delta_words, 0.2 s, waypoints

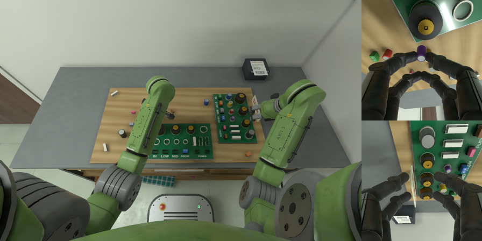R 340 598 368, 0 94 34, -100 0 -1, 37, tips 18 -27 146, 18 26 146, -18 26 147, -18 -26 147. L -145 645 381, -32 94 14, -41 0 -91, 9, tips 18 11 145, 18 -13 145, -18 -5 146, -18 4 146. Base. Head 0 60. Camera 743, 0 87 50, 100 0 0

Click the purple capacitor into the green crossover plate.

R right 0 tipaway 0 close 1i500500500m500500500r500500500 L right 57 down 1 near 28 tipnear 1 cw 2 close 9t500471482i500541472m500541466r500458465 B500500500
